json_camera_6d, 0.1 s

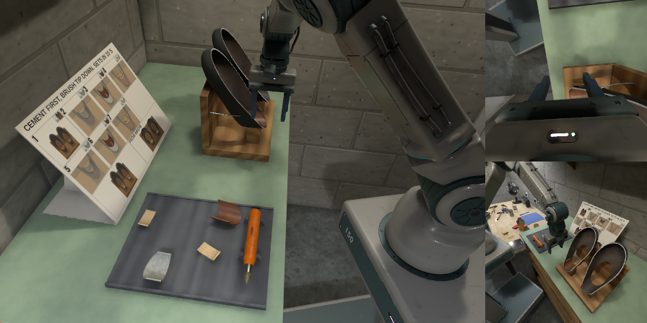R 67 -122 877, -6 83 56, -99 -11 6, 66. Camera 665, 4 -75 -66
{"arm": {"position": [0.067, -0.122, 0.877], "rotation": [-0.113, 0.553, -0.825, -0.992, -0.111, 0.062], "gripper": 0.066}}

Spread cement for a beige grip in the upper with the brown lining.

{"arm": {"position": [0.058, -0.088, 0.832], "rotation": [-0.107, 0.452, -0.886, -0.992, -0.106, 0.066], "gripper": 0.066}}
